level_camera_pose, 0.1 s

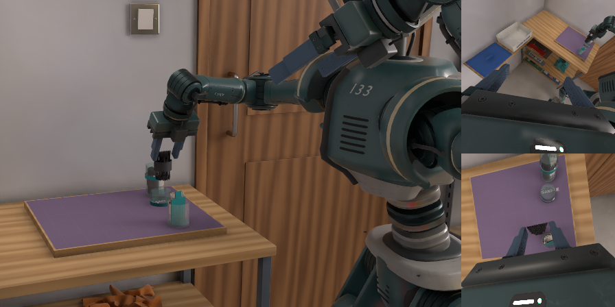R -148 419 1674, -24 87 43, 87 0 49, 45. L 98 110 903, -66 59 46, 59 2 81, 110. Base. Camera 608, 1 24 97, 100 -3 0
R463605669476587543587500549045 L524527476434559546559502581110 B500500500

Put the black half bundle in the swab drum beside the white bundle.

R473606660470588538578500562042 L524528476
